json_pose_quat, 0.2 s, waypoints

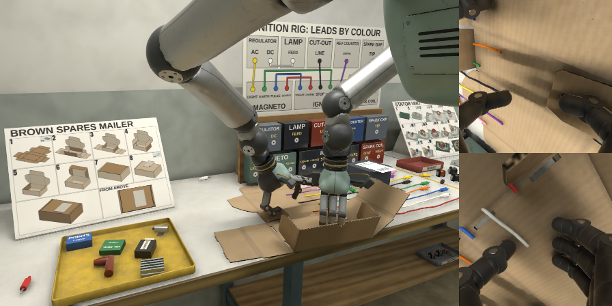R 430 -73 19, 0 0 -100, -77 64 0, 39, tips 0 -31 144, 23 26 145, 0 26 145, -23 25 145. L 536 -1 32, 3 -51 -86, -3 86 -51, 46, tips 0 32 129, 23 -102 129, 0 -31 131, -23 -101 130. Base. Camera -200 496 416, 89 -38 -25, -39 -92 -1
{"right": {"position": [0.430, -0.073, 0.019], "rotation": [0.000, -0.425, 0.905, -0.001], "gripper": 0.039, "thumb": [0.000, -0.031, 0.144], "index": [0.023, 0.026, 0.145], "middle": [0.000, 0.026, 0.145], "ring": [-0.023, 0.025, 0.145]}, "left": {"position": [0.536, -0.001, 0.032], "rotation": [0.011, -0.020, 0.964, -0.265], "gripper": 0.046, "thumb": [0.000, 0.032, 0.129], "index": [0.023, -0.102, 0.129], "middle": [0.000, -0.031, 0.131], "ring": [-0.023, -0.101, 0.130]}, "base": [0.000, 0.000, 0.000]}

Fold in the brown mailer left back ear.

{"right": {"position": [0.428, -0.074, 0.005], "rotation": [-0.003, -0.422, 0.906, -0.001], "gripper": 0.043, "thumb": [0.000, -0.031, 0.145], "index": [0.023, 0.030, 0.147], "middle": [0.000, 0.030, 0.147], "ring": [-0.023, 0.029, 0.147]}, "left": {"position": [0.539, 0.012, 0.048], "rotation": [0.011, -0.024, 0.965, -0.260], "gripper": 0.045, "thumb": [0.000, 0.033, 0.129], "index": [0.023, -0.102, 0.130], "middle": [0.000, -0.032, 0.130], "ring": [-0.023, -0.104, 0.128]}}
